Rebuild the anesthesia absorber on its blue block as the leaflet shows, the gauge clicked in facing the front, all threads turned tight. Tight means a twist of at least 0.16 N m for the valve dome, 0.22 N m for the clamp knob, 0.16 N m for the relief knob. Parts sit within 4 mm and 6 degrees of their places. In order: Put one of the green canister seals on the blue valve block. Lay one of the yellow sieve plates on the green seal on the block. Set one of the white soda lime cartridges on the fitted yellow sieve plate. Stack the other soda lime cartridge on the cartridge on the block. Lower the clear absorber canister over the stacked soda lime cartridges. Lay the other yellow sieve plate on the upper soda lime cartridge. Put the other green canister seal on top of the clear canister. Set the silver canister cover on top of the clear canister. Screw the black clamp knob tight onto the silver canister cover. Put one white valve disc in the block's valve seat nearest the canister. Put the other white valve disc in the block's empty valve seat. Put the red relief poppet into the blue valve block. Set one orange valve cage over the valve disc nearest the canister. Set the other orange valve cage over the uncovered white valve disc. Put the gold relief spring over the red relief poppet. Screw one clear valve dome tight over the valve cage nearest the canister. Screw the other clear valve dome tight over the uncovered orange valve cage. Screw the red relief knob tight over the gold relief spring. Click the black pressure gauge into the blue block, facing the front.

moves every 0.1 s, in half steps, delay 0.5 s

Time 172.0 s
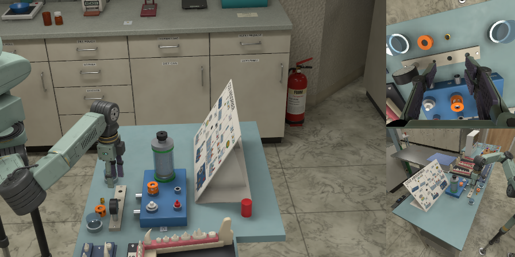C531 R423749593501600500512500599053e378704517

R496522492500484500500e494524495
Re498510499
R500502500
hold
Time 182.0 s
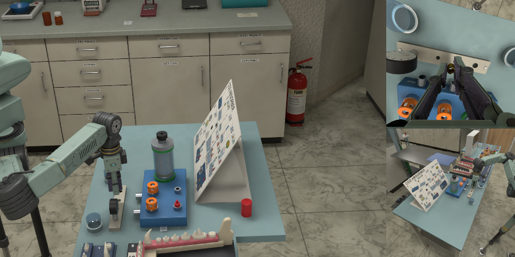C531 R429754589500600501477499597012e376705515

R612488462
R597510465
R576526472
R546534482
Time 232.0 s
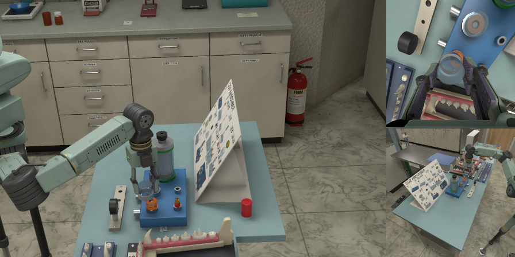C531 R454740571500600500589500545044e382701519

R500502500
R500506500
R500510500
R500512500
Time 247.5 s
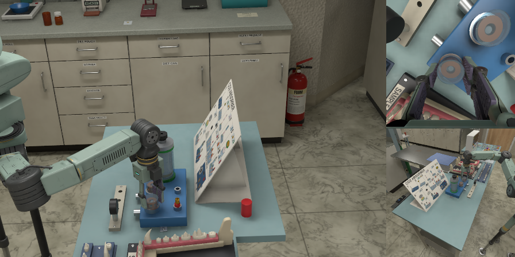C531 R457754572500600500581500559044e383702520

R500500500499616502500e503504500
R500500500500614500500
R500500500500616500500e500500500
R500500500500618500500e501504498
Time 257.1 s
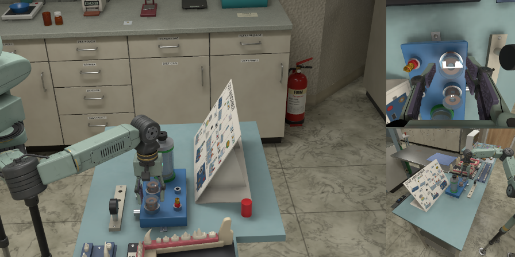C531 R457749572500600500400500503055e382695522

R624506499518550483500
R624506499519544484500
R627510498521544486500
R624512499521546486497
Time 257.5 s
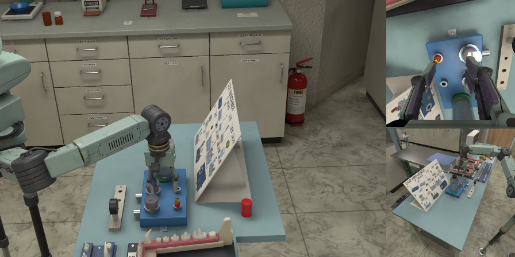C531 R468741572504600503401504514055e387693526

R616516500522546487500
R606520500524544488500
R588530499519532492500
R571536499512520494500
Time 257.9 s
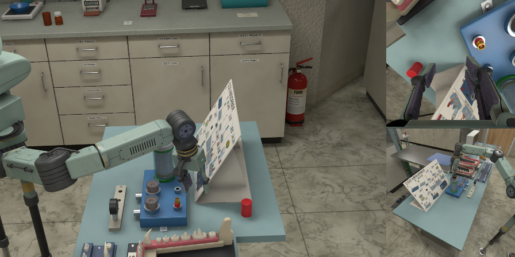C531 R497742571518597515414508550055e400697533

R543536500506514495500
R521532498505510496500
R507518498
R503508500501502498500
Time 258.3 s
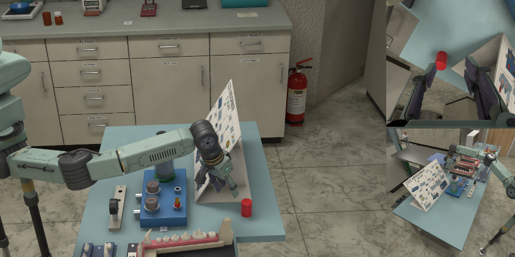C531 R520746571530593523434503575052e412704543

hold
hold
R506516505
R513534510
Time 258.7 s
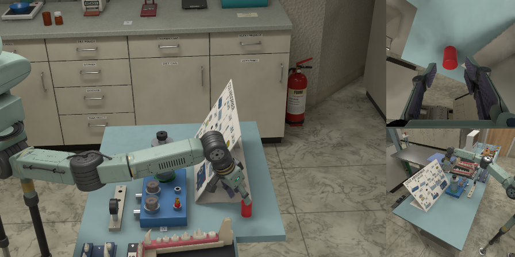C531 R527752571533591525440500580052e418710549

R514542511
R513536510
R511530508
R510524507
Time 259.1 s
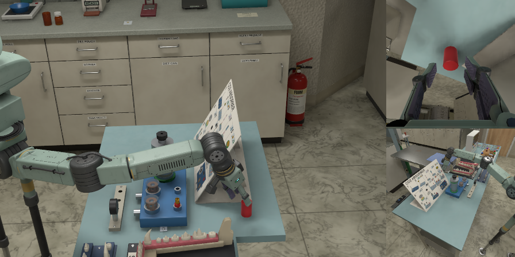C531 R528753571534591525441500581052e417710549

R506514505
hold
R500500500
R500500500500500500478
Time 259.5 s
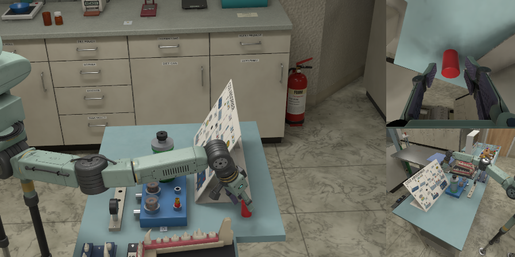C531 R530761574534591525441500581052e419714551

hold
R500500500
hold
hold
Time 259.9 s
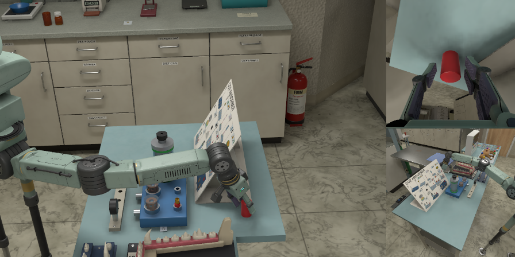C531 R532763574534591525441500581052e421716553

hold
hold
R500500500500500500495
hold
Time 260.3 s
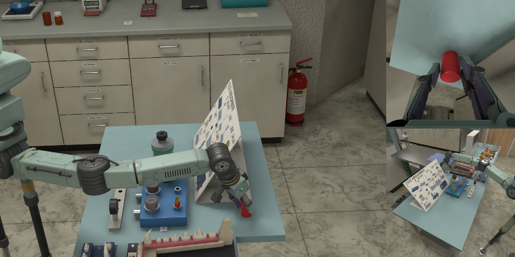C531 R532763574534591525441500581035e421716553

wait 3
R497484500500494500500
R488466499500488500500
R464450498500478500500
R438448496500468500500
R435458496500454500500
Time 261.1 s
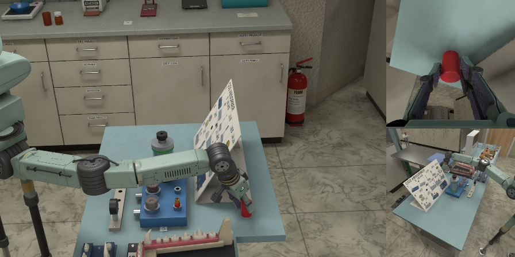C531 R532763574534591525441500581035e421716553

R444470498502440501500
R450476500500432503500
R444476498500430503500
R437472497500432500500
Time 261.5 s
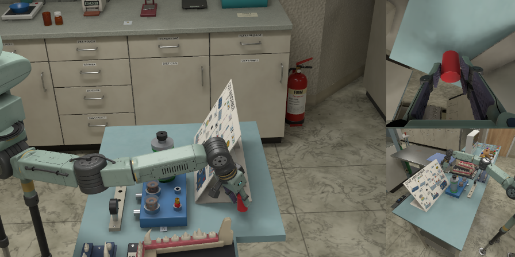C531 R527756574532591528432501573035e419713551

R428470496500432500500
R428470496500434500500
R430472497500432503500
R436476495500432503500
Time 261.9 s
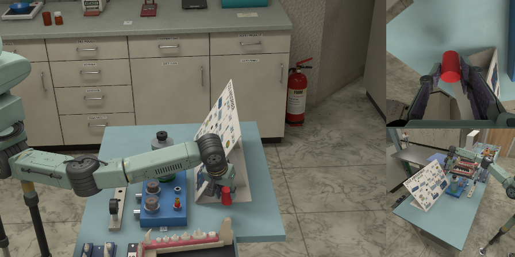C531 R515750574517591539408500540035e415711546

R441480495500430503500
R450484497500434500500e506480515
R452486497500436500500e500468513
R444488495499452502500e481470486
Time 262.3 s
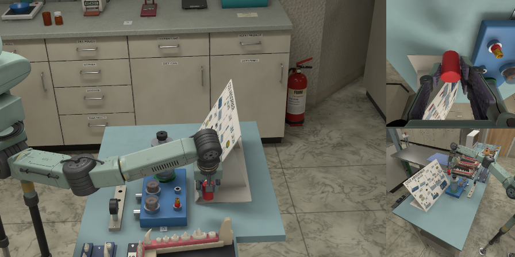C531 R501744573498591542400501493035e414709544

R438492496499468502500
R454504495502480501500
R480512497502486501500e491500488
R496514499502492501500e500498500
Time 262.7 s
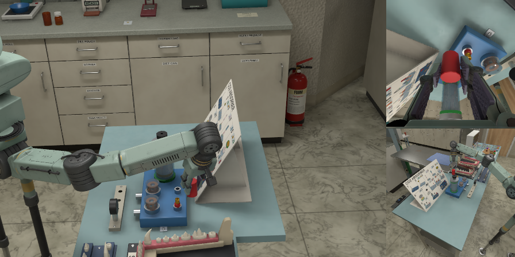C531 R489740572478591536415501447035e415707546

hold
hold
hold
hold
